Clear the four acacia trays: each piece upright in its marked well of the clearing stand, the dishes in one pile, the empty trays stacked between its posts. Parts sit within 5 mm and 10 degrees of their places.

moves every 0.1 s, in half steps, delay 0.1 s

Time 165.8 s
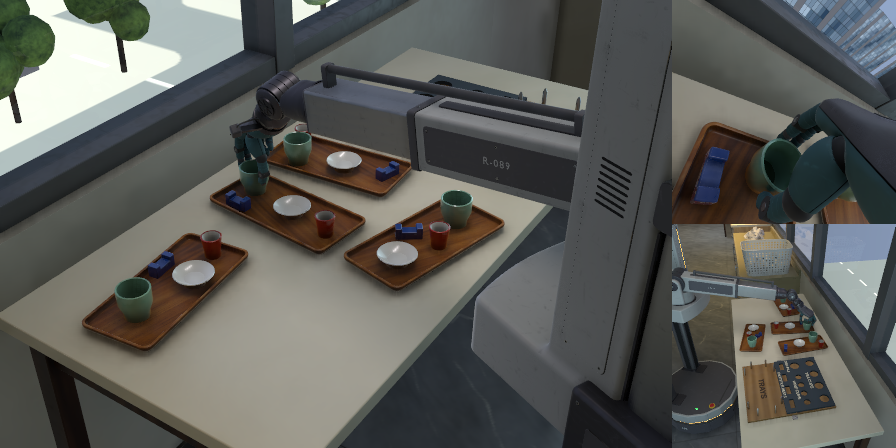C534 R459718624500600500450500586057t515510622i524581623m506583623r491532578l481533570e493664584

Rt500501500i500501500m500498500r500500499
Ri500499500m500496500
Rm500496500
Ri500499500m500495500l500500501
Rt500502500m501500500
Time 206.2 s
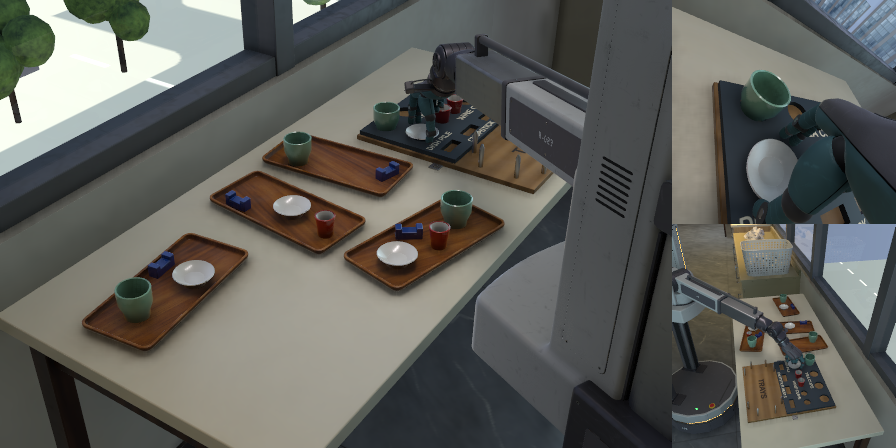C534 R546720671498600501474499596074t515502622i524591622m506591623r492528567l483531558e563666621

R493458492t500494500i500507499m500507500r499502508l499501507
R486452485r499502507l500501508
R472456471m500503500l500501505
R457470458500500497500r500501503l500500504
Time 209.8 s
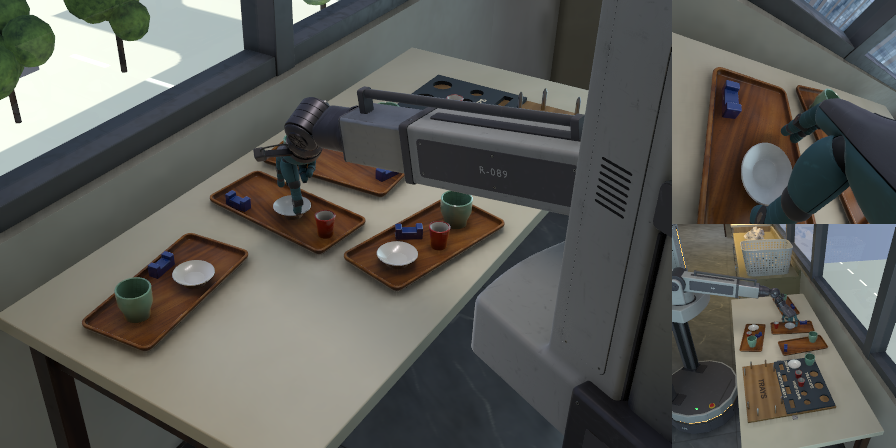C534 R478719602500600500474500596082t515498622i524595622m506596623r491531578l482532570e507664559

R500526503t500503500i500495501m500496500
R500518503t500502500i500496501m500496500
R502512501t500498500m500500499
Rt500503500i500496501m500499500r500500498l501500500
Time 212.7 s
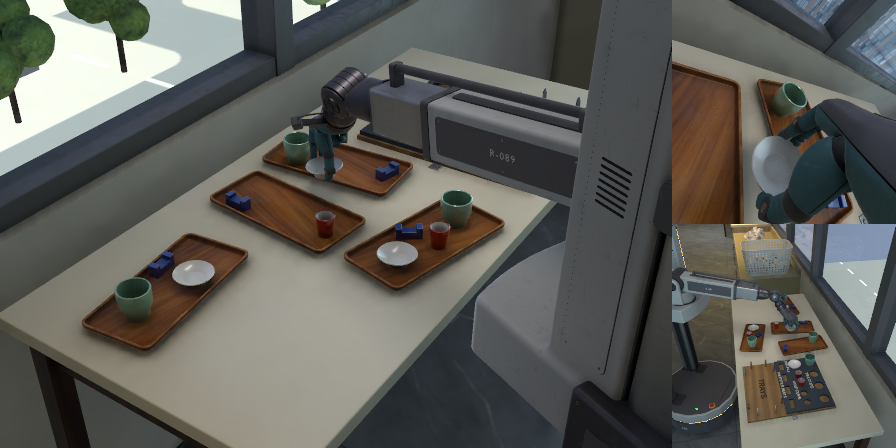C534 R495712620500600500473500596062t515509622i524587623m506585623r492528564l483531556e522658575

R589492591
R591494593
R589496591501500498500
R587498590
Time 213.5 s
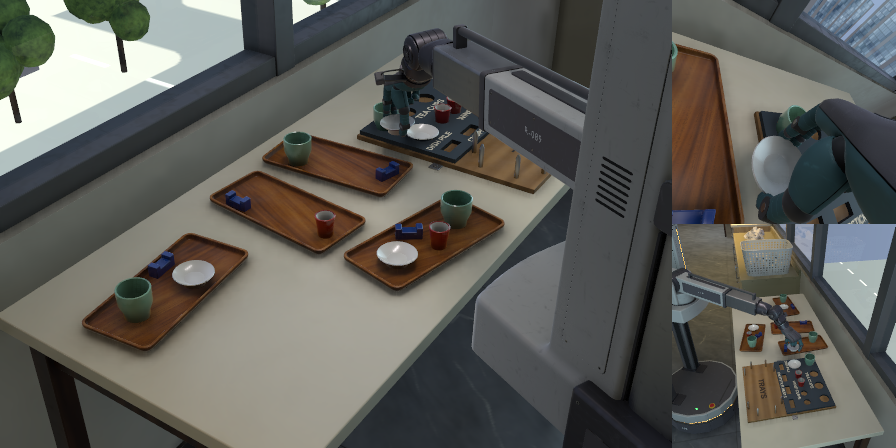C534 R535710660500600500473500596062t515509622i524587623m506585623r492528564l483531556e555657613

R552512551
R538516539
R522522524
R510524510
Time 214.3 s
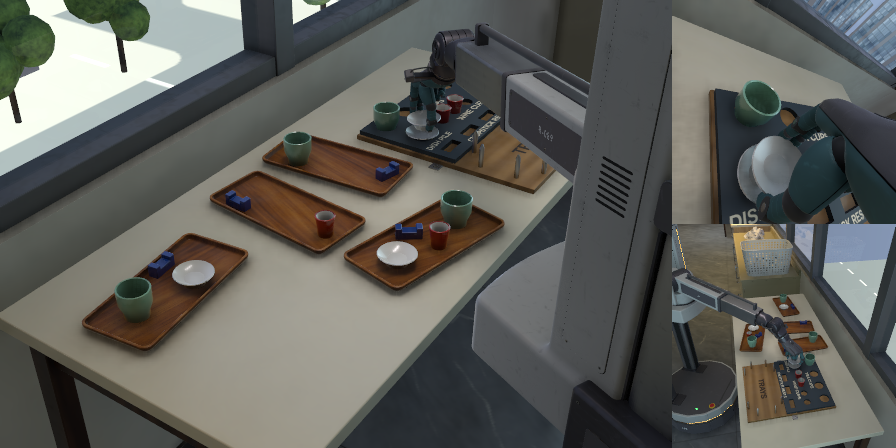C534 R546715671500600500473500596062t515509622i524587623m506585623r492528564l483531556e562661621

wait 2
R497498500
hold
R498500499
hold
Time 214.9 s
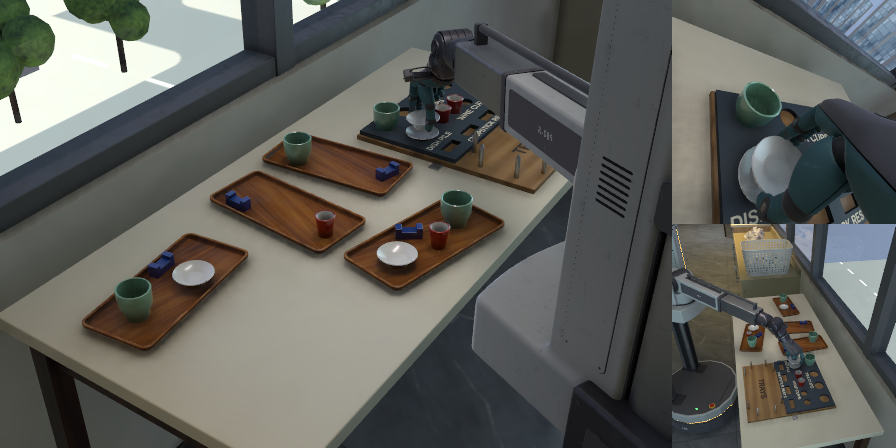C534 R545715671500600500473500596062t515509622i524587623m506585623r492528564l483531556e562661621

hold
hold
R502504501499500504500
R502508501498500509500
R500510500
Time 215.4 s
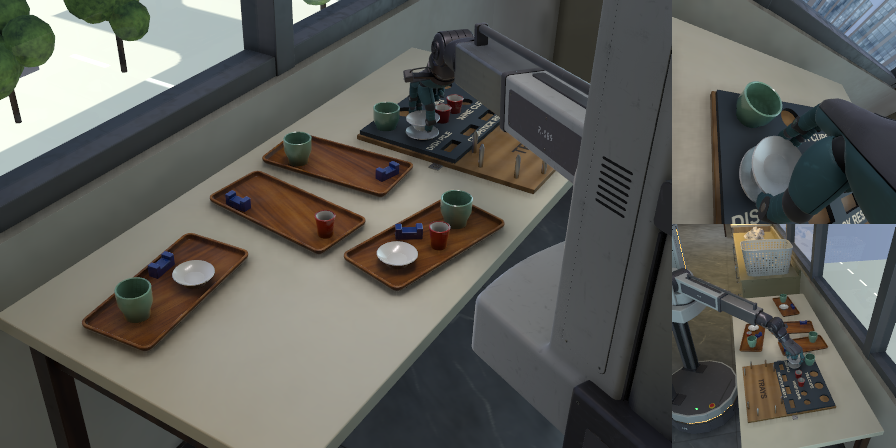C534 R546715671499600500473500596062t515509622i524587623m506585623r492528564l483531556e562662621

R499510502
R499508502
R500508500
R500508500
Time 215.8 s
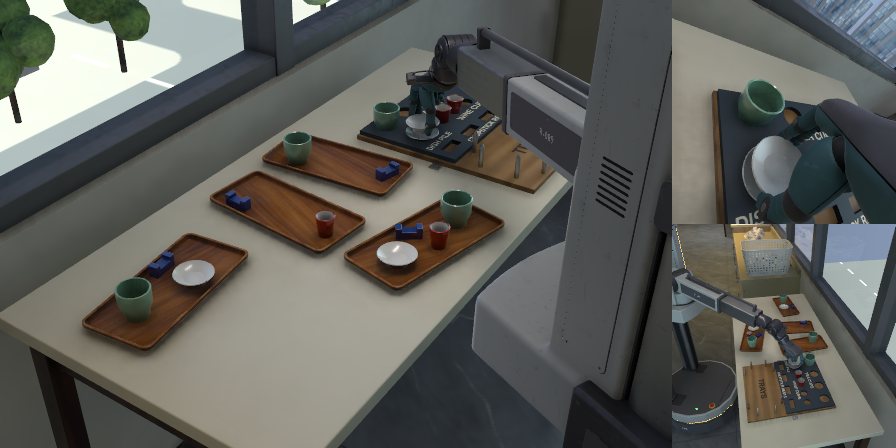C534 R545718671496600500473499596062t515509622i524587623m506585623r492528564l483531556e563664621

R500510500
R500510500
R500508500
hold
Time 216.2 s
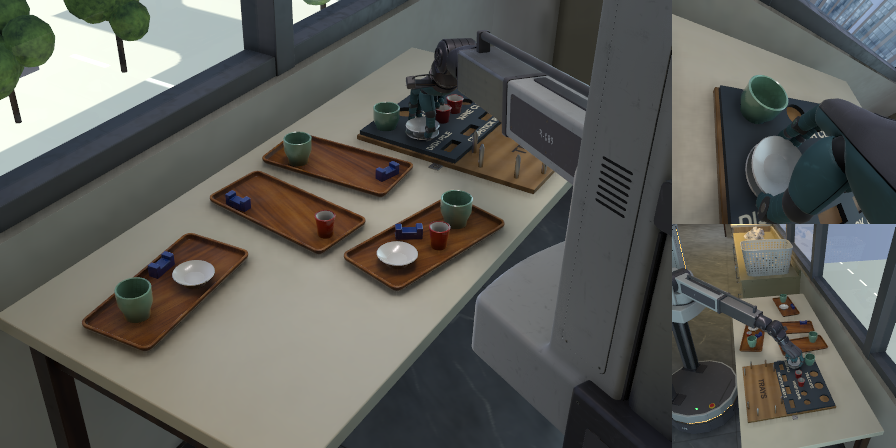C534 R545720671496600500473499596062t515509622i524587623m506585623r492528564l483531556e563665621

hold
hold
Rt501506500i500498501m500496500
R500498503t500501500i500501500m500501500r500501500
Rt500499500r500500501
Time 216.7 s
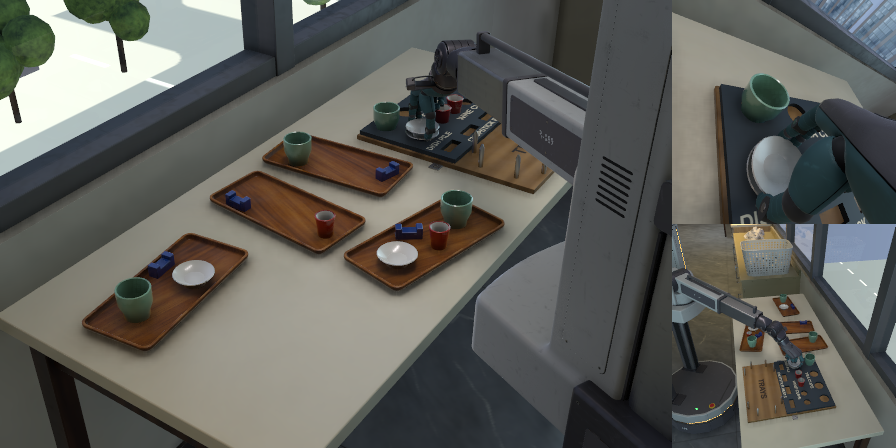C534 R545720671496600500473499596063t516509622i524587623m506585623r492528564l483531556e563666621

Rr500499500
R500500500t500499500i500501500m500501500r500500499
Rt500499500r500500499
R500498500t500495500i500505499m500505500r500500501
R500494500t500491500i500508499m500509500r500500504l500500502
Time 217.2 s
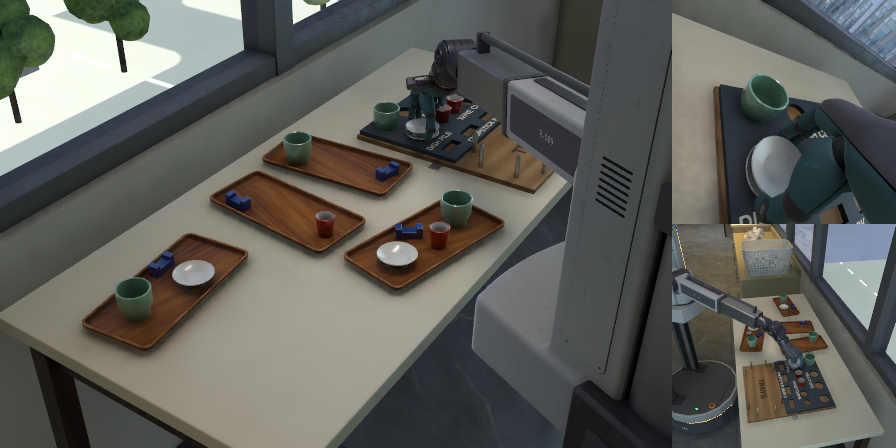C534 R545720671496600500473499596067t515507622i524590623m506588623r493528565l483531557e563665621

R500484500t500493500m500507500r499502508l500500509
R500474497t500500499i500501500m500501500r499502508l500500510
R496470485501506498500t500499500i500502500m500501500r499502506l499501508
R494470468501512498500t500497500i500504499m500504500r499502504
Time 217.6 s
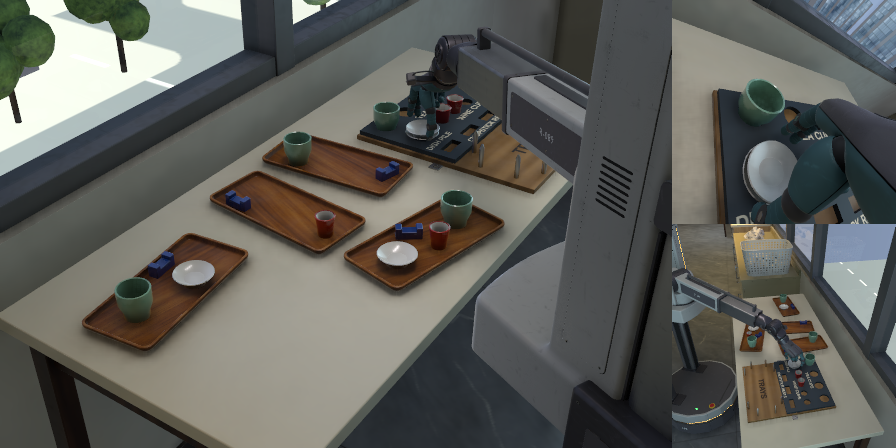C534 R545717671496600500473499596081t515500622i524596621m506595623r492529573l483531564e563663621

R489474444500520497500i500503499r500501503l500501504
R486482422500530497500i500501500
R482488404500540497500i500499500
R481490391498546499500l500501502
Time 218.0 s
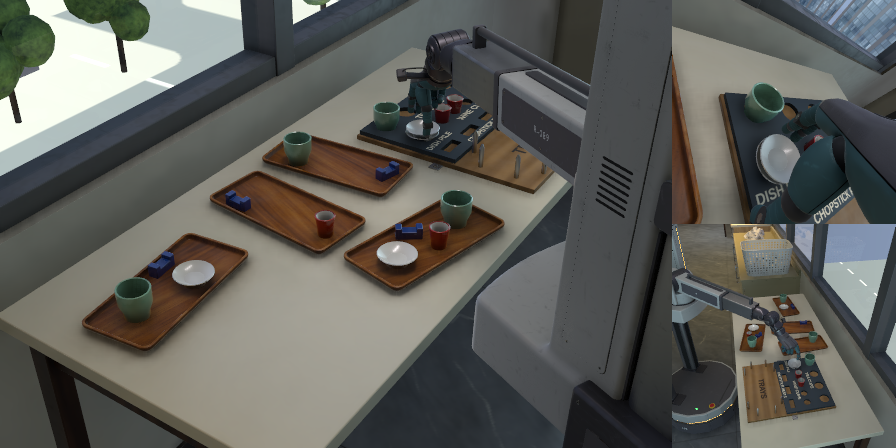C534 R543711659498600501488499599086t515497622i524599621m506599623r491531578l482532569e558658608

R480492390498550499500
R480496393500550497500
R481498396500550497500
R481498398497550498500
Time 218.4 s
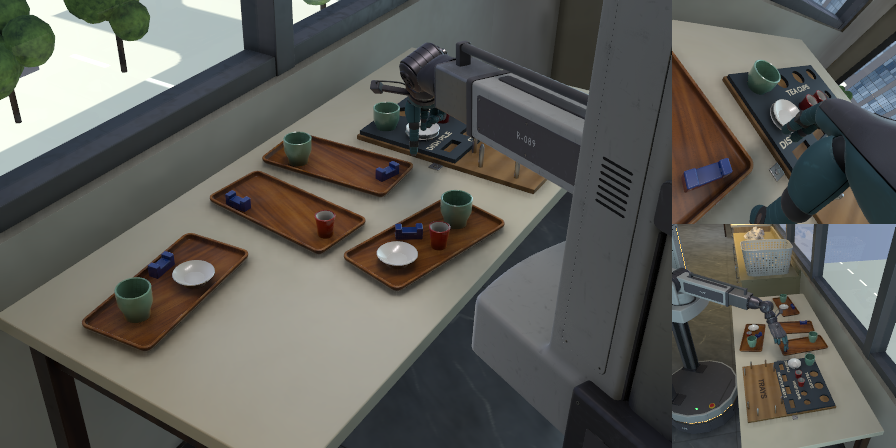C534 R539709636499600502523499597086t515497622i524598621m506599623r492531578l482532570e547656585

R481500398496552499500
R480500400497552500500
R483502400497550500500
R483502400496550499500
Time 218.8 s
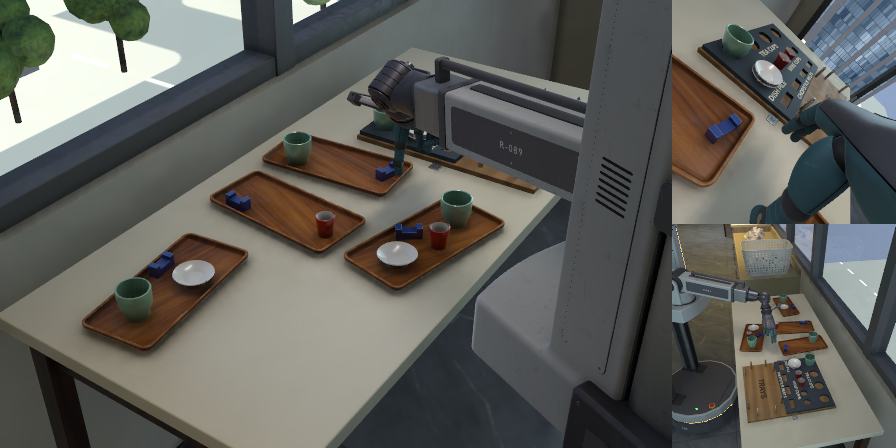C534 R535709614500600502558499582086t515497622i524598621m506599623r492531578l482532570e536655568

R481502398496552499500
R479502397497552500500
R480504393497550500500
R480506390496548499500
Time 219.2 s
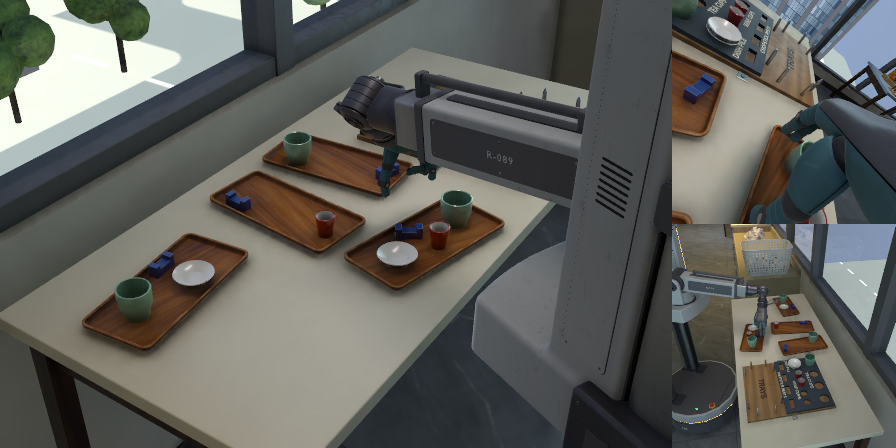C534 R532709592500600502583499555086t515497622i524598621m506599623r492531578l482532570e527655555

R481508396494544501500
R482510407494540501500
R486512425496532499500
R489516444497522500500
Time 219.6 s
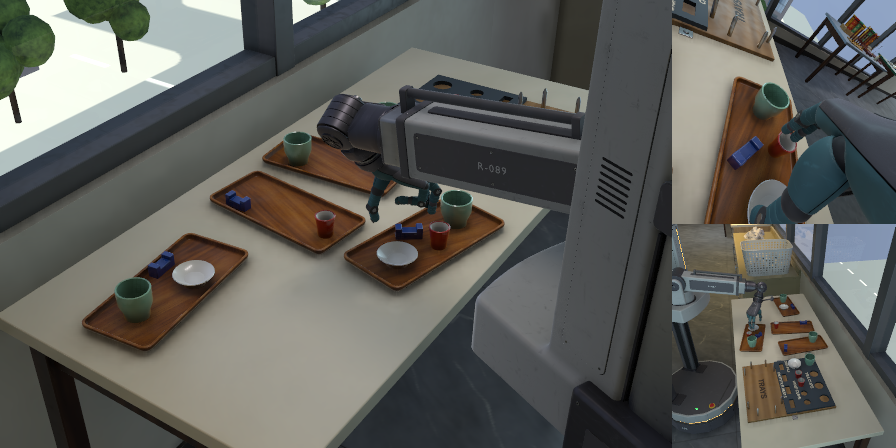C534 R528710570500600502597500525086t515497622i524598621m506599623r492531578l482532570e521656543

R492522467496512502500
R496524485496506502500
R498516496497502500500
hold
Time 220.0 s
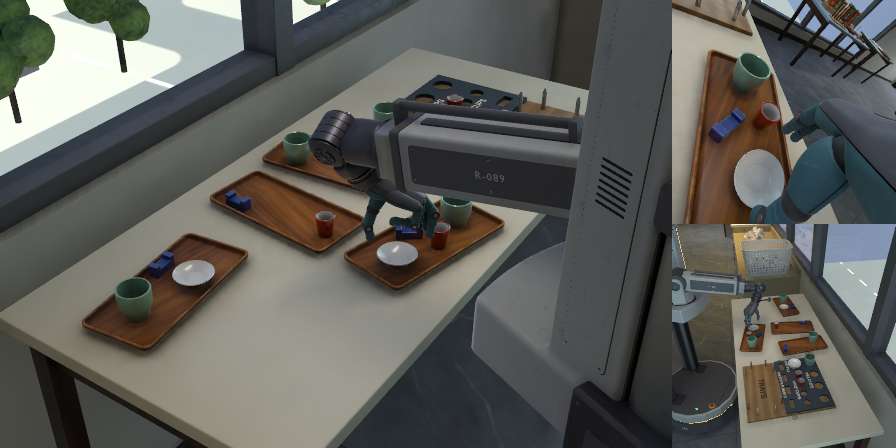C534 R526714561500600501599500514086t515497622i524598621m506599623r492531578l482532570e519659539

hold
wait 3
R502500504
hold
hold
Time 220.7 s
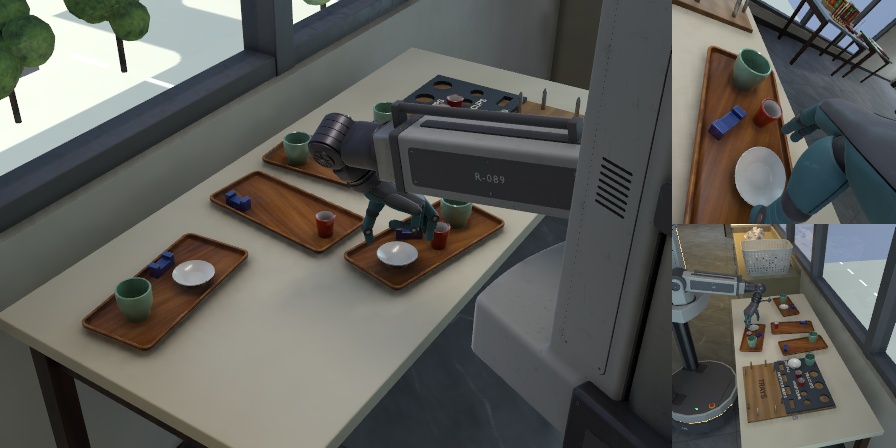C534 R526715561500600500599500514086t515497622i524598621m506599623r492531578l482532570e519660539

hold
R500510503
R498520503t500502500i500490502m500499500
R498526503t500505500m500496500
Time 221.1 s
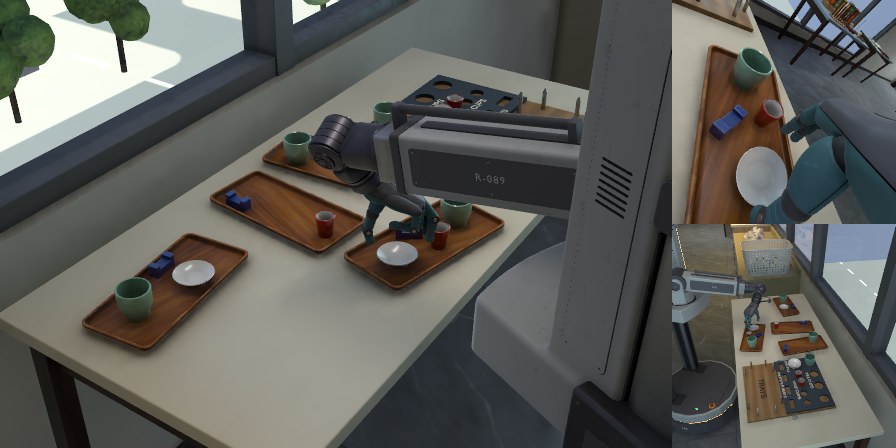C534 R526716561500600500599500514086t515497622i524597621m506599623r492531578l482532570e519660539

R498528503m500492500
R498526503t500505500m500496500
R500522503t500504500m500496500
R500516503t500504500m500496500
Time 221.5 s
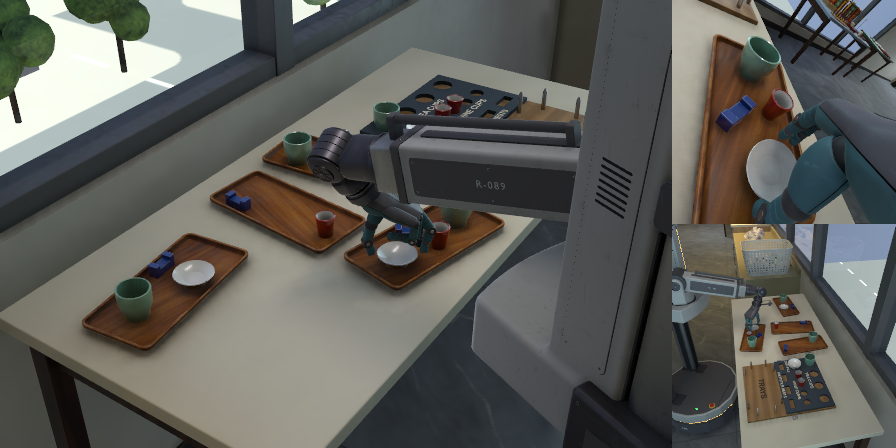C534 R525722561500600500599500514073t515503622i524588623m506593623r492531578l482532570e518665539

R500510503t499500500m500500499
Rt500505500i500497501m500498500r500500498l500500499
Rt499500500i500500501r499500500l500500501
Rt500501500i500497500l500500501
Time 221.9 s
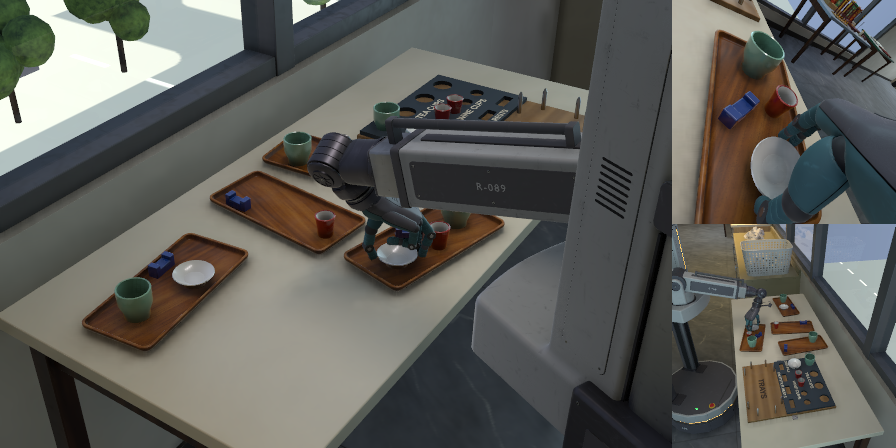C534 R525723561500600500599500514068t515506622i524587623m506590623r492531578l482532570e518667539

Rt500506500i499494500m500497500r500500498l501500499
Rt501512499i499491500m500495499r501499496l502499496
Rt501514499m500494499
Rt501515499i499491500m500493499r500499496l502499496
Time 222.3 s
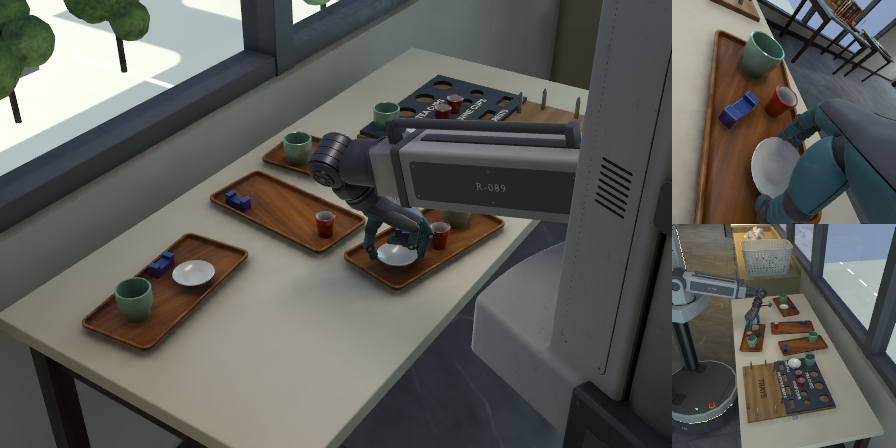C534 R525723561500600500599500514064t515507622i524585623m506587623r492531576l483532567e518667539

Ri499490500r500499496l501499496
Rr500499496l501499496
Rm500494500r500499496l501499496
Rr500499496l501500497
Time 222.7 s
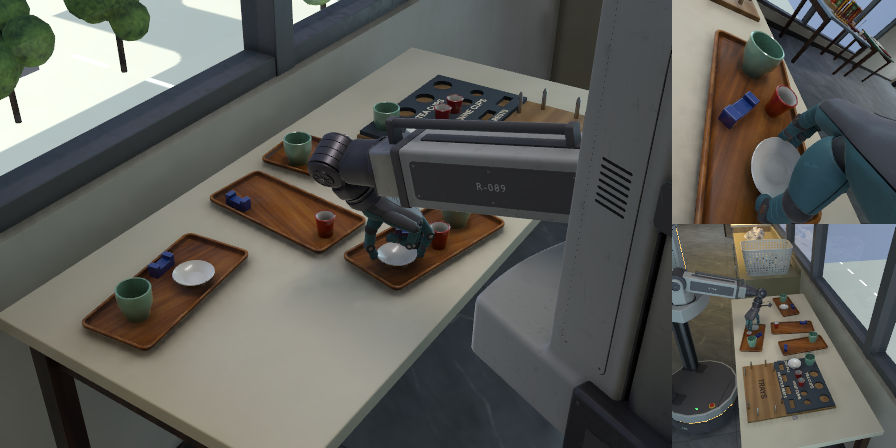C534 R525723561500600500599500514064t515507622i524585623m506587623r492529572l483530562e518667539

Rt500515499r500499496l501500497
R500486503r500499496
R502470507r500499496l500501498
R504460521
R507458538
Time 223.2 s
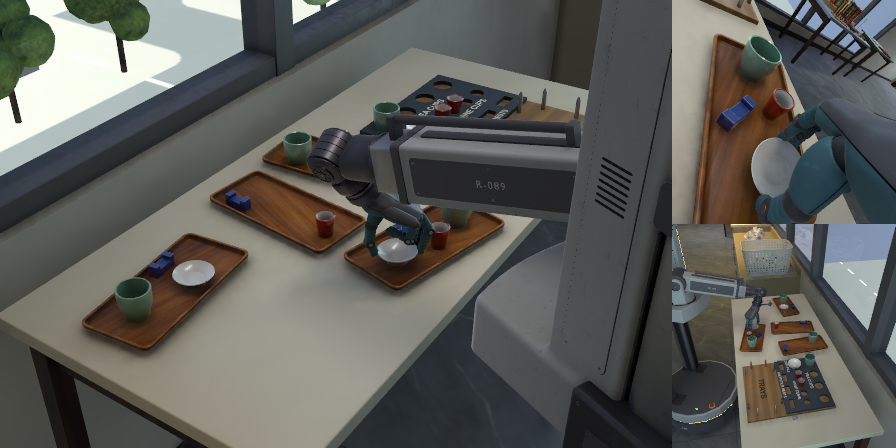C534 R526719562500600500599500514064t514507622i524585623m506587623r492528567l484530558e518663541

R512462561i500491500r500501498
R517468585500498500500
R521474606500496500500t501510498i500492499m500494499r500501498
R523478620501496498500t501506498i500494499m500494499r499501497
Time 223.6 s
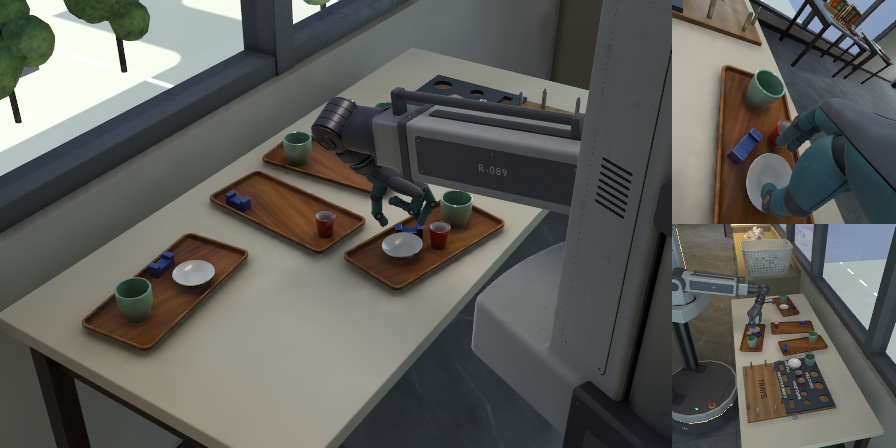C534 R528711577500600500599500515043t515521621i524576623m506581623r492528565l483531557e520657555

R519486602501496498500t500491501i500499500m500498500r499503513l499501514
R510494553t499492502i500498501m500497501
Rt499497501m500497501
Ri500497500m500496500
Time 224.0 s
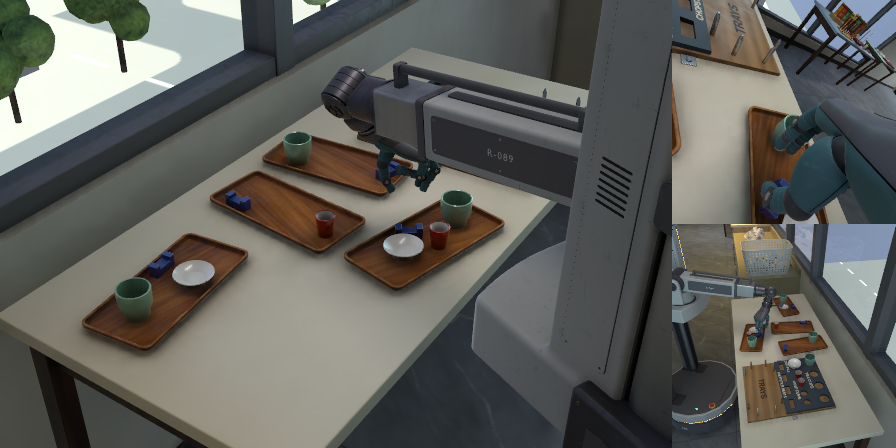C534 R531709593500600499599500517042t515517622i524572623m506576623r492531577l482531569e521655566

R502500501500500500500t500505500i500495500m500495500l500501501
R500500503t500499500i500507500m500503500
R500498503t500495500i500511500m500508500
Rt500491500i500514500m500511500
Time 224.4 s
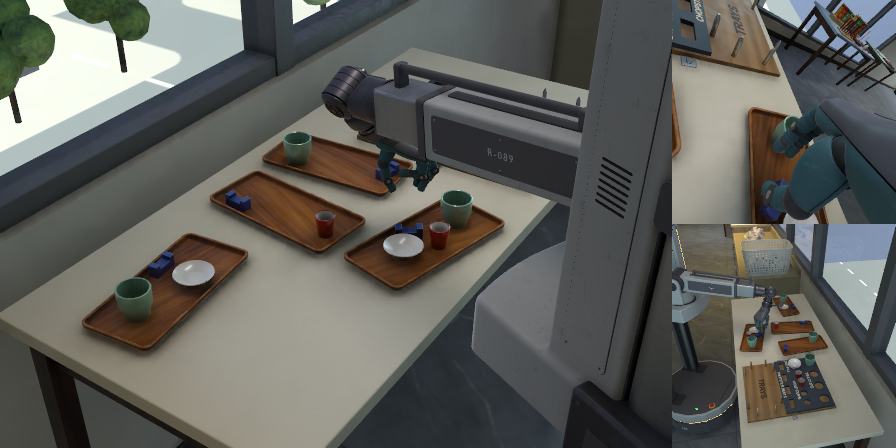C534 R531709593500600499599500517039t515519622i524573623m506575623r491532579l482532570e521655566

R500496503t500489500i500512500m500511500
Rt500489500i500511499m500511500
Rt500489500i500510498m500511500
Rt500489500i500510498m500511500
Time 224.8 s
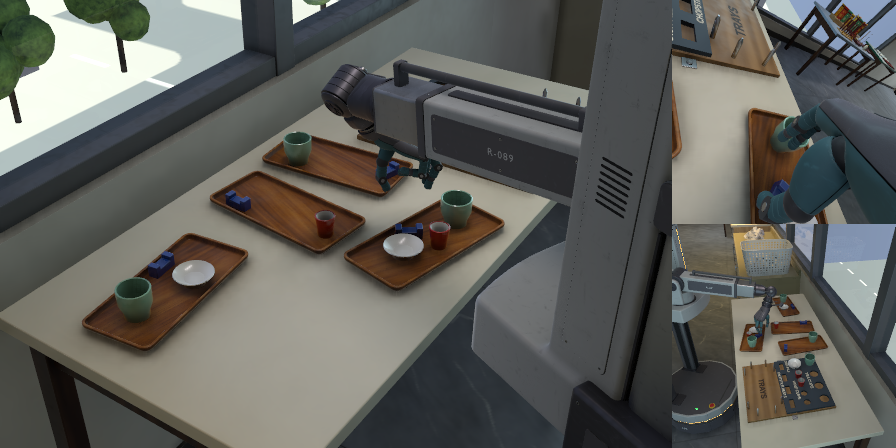C534 R531708593500600500599500517064t515508622i524588623m506587623r491532579l482532570e521655566

Rt500492500
Ri500504499
hold
R494496498
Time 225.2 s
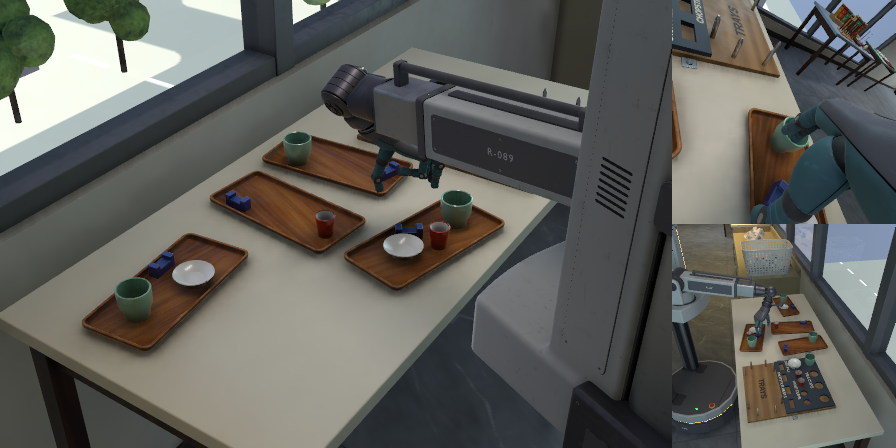C534 R531708593500600500599500517085t515497622i524597621m506598623r491532579l482532570e521655566

R483488492500498500500
R466486485500496500500
R448488476500496500500
R428490469500494500500
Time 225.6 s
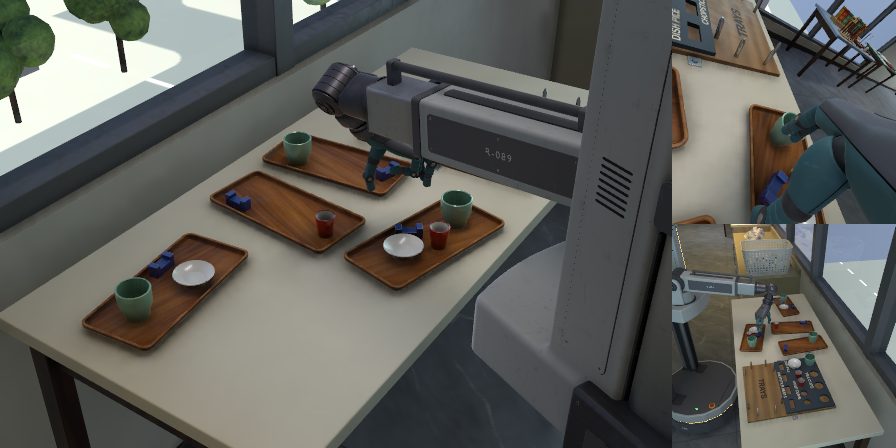C534 R526706590500600500598500519086t515497622i524598621m506598623r491532579l482532570e518653564

R410492460499490502500
R399496455499488502500
R392498451499488502500
R390500450500488500500
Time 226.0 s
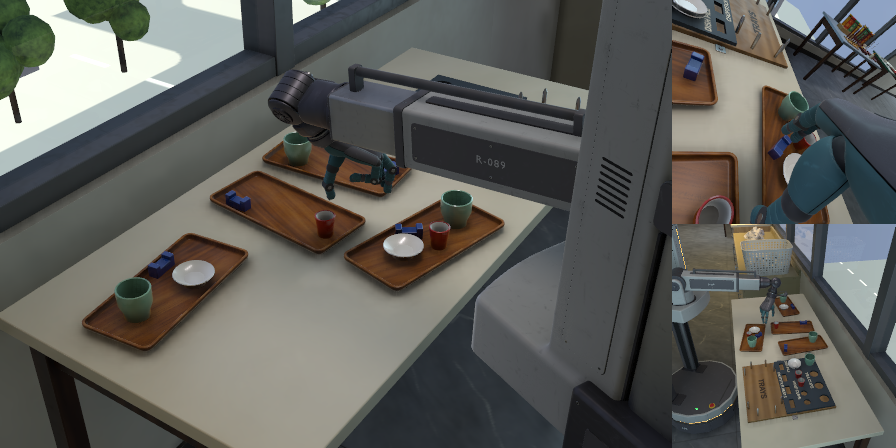C534 R506704581501600500597499526086t515497622i524598621m506598623r491532579l482532570e502652556

R389500452499486502500
R389500452499486502500
R390502450499486502500
R390504450499486502500
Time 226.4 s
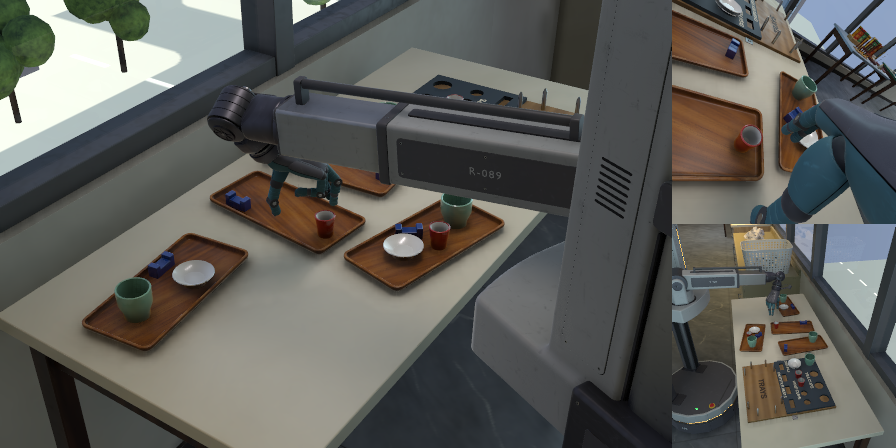C534 R482704570501600500594499535086t515497622i524598621m506598623r491532579l482532570e482652546

R389504452499486502500
R390506453499486502500
R393510453499488502500
R404514455499490502500
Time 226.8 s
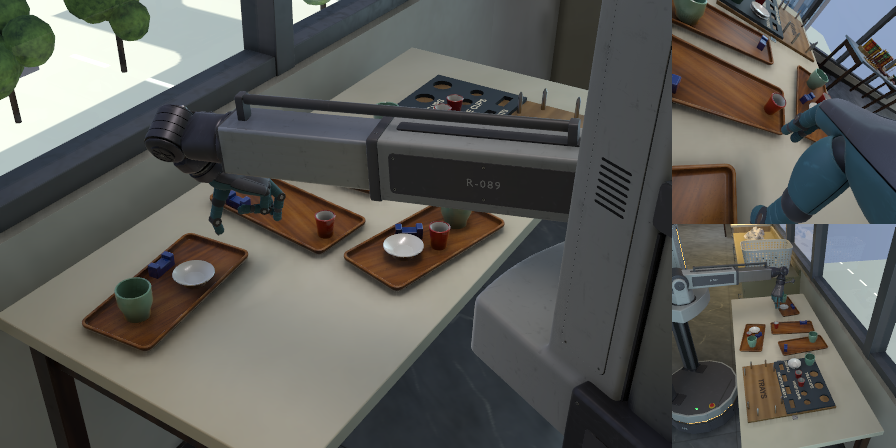C534 R456706558501600500589499545086t515497622i524598621m506598623r491532579l482532570e456654533

R416516462499490502500
R432520471500492503500
R448526479
R470528487499498502500
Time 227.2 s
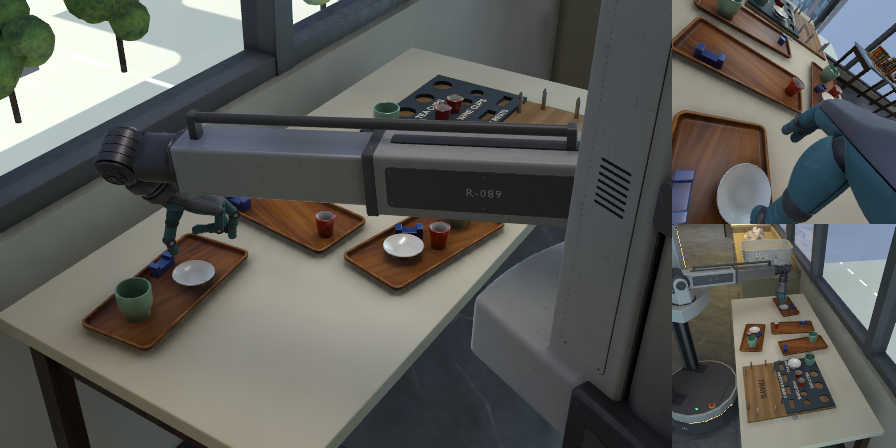C534 R441710551501600501587499550086t515497622i524598621m506598623r491532579l482532570e444656527

R486526495
R497518500499498502500
hold
hold
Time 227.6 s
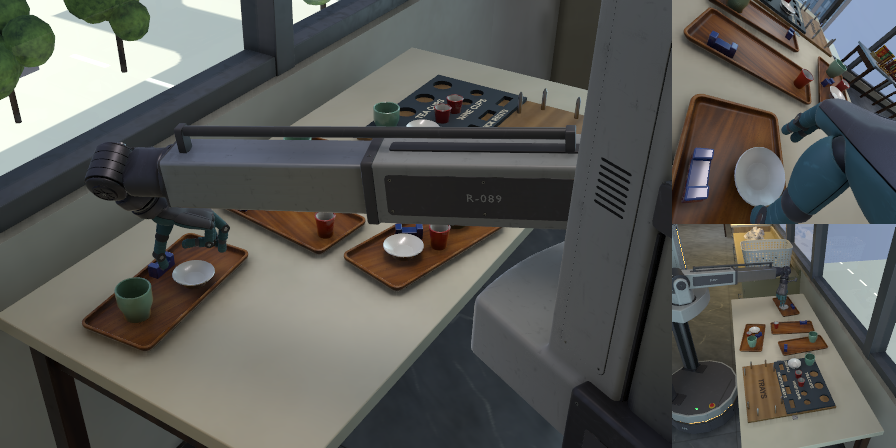C534 R438715550500600500586500551086t515497622i524598621m506598623r491532579l482532570e440661525

R500500503
R499510504
R498520503t500502500i500498500m500498500
R498526503t500505500i500495501m500495500
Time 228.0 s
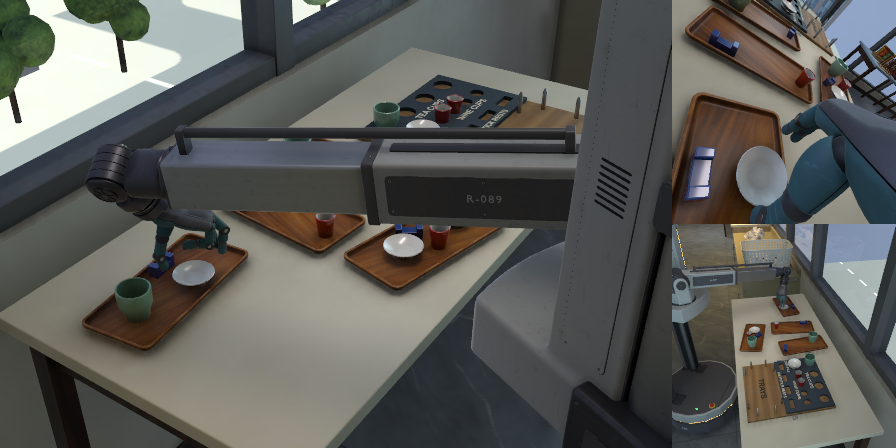C534 R438716550500600500586500551086t515497622i524597621m506598623r491532579l482532570e440662525

R498528503i500494501m500495500
R500526503t500505500i500493502m500495500
R500522503t500504500m500495500
R502516501t500504500m500496500
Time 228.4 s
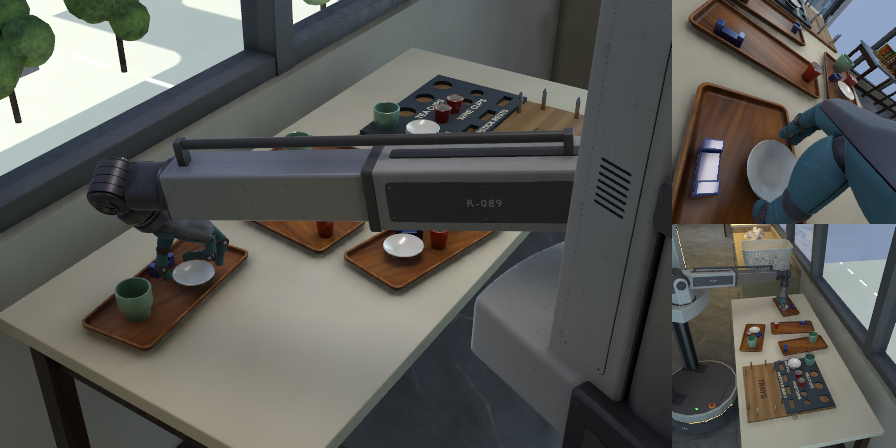C534 R438722550500600500586500551073t515503622i524590623m506592623r491532579l482532570e440667525

R502510501t500502500m501500500
Rt500503500i500497500m500498500r500499498
Rt500508500i500495500m500496500r500499496l501499497
R500500503t501513500i500493501m500493500
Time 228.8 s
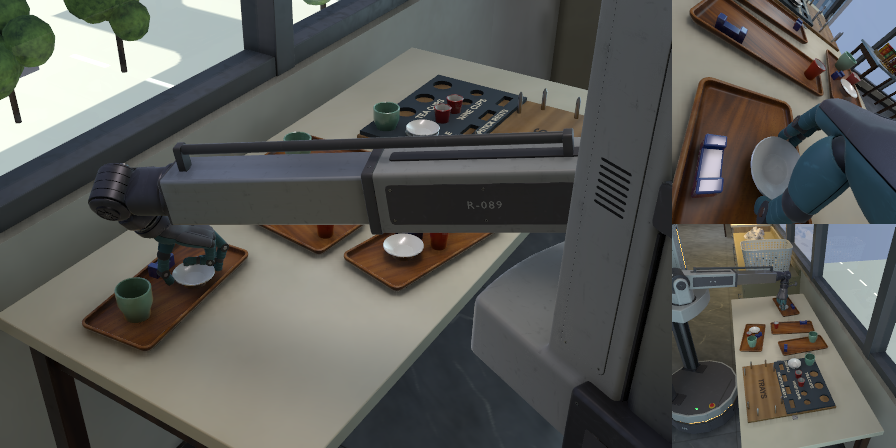C534 R438724550500600500586500551068t515505622i524587623m506589623r491531578l482532570e440669525

Rr500499496l502499496
Rt501514499i499491500m500492499r500499496l502500496
Rr500499496l502500496
Rr500499496l501499496
